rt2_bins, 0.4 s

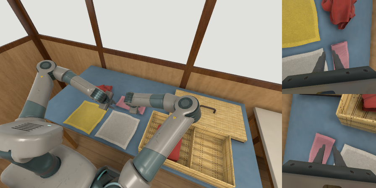R 614 -89 851, 43 0 -90, -89 -20 -42, 33. L 570 107 853, 44 0 -90, 90 0 44, 29. Base. Camera 59 -334 1658, 64 26 -72, 38 -92 1

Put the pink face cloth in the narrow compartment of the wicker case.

0 140 142 134 112 151 177 177 105 137 135 128 149 128 191 128 128 128
